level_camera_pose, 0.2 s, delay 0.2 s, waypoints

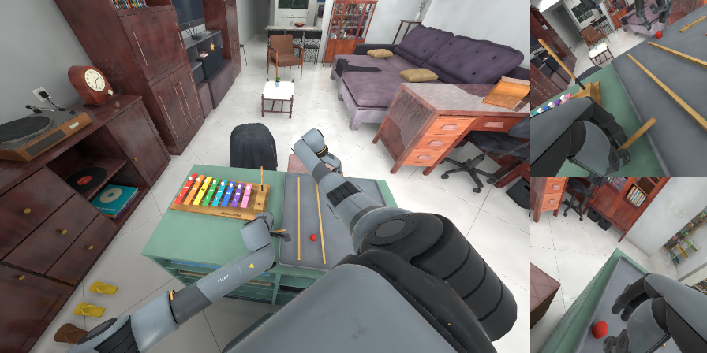R 307 616 621, 0 100 -1, 98 0 -22, 32, tips 17 22 123, 26 71 125, 6 71 124, -13 40 67. L 17 658 332, 13 99 -1, -3 -1 -100, 4, tips 17 -37 123, 25 -58 125, 6 -56 125, -13 -40 64. Base. Head -32 46. Camera 681, 0 72 69, 100 0 0
R577654405500600499598500478032t500500500i500500500m500500500r500500500 L504664333513599499497499400004t500500500i500500500m500500500r500500500 B500500500 E500500

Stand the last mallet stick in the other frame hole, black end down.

R577654405499600499598501478033r500500499 L504659333513599498497499400000t501492498i500505499m500504498r500500497
